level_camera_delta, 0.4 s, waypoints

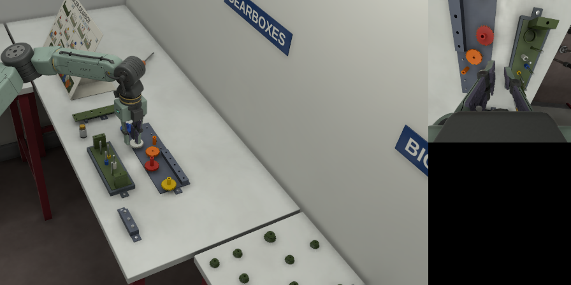R -168 1013 1148, 0 100 0, -80 -1 -60, 18. Base. Camera 1921, 6 66 75, 100 -9 0

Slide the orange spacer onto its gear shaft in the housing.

R564536580500506499500 B500500500
